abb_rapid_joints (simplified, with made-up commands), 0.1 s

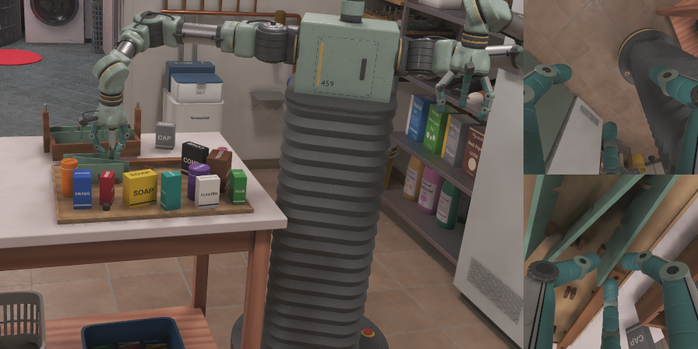R joints 85 98 -100 99 -124 97 -54, 264 -622 949, -10 -5 -99, -90 -42 11, 28, tips 0 -22 146, 19 11 146, -19 11 146. L joints 112 59 -79 119 -118 141 -58, 368 286 1214, 0 0 -100, 34 -94 0, 92, tips 0 53 146, 47 -27 147, -46 -27 147. Torso joints 434. Base. Camera 2045 -20 1648, -93 -9 -37, -13 99 8
T_ROB_R: MoveAbsJ [85.4,98.4,-100.0,98.6,-123.8,97.4,-53.8], v10, fine, tool0;
T_ROB_R: g_MoveTo 27.7;
T_ROB_R: Set_thumb [0.0,-21.9,146.0];
T_ROB_R: Set_index [18.7,10.8,146.3];
T_ROB_R: Set_middle [-19.1,11.1,146.4];
T_ROB_L: MoveAbsJ [112.5,58.5,-79.2,119.4,-118.4,140.7,-58.1], v10, fine, tool0;
T_ROB_L: g_MoveTo 91.7;
T_ROB_L: Set_thumb [0.0,53.4,146.5];
T_ROB_L: Set_index [46.8,-27.4,146.9];
T_ROB_L: Set_middle [-46.5,-27.2,146.6];
Set_torso [434.0];
Set_base [0.0,0.0,0.0];

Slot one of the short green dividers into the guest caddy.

T_ROB_R: MoveAbsJ [85.1,98.2,-100.8,98.3,-123.2,95.7,-53.0], v60, fine, tool0;
T_ROB_R: g_MoveTo 27.6;
T_ROB_R: Set_index [18.8,10.8,146.2];
T_ROB_R: Set_middle [-19.2,11.1,146.4];
T_ROB_L: g_MoveTo 91.6;
T_ROB_L: Set_thumb [0.0,52.9,146.4];
T_ROB_L: Set_index [46.5,-27.2,146.9];
T_ROB_L: Set_middle [-46.6,-26.7,146.6];
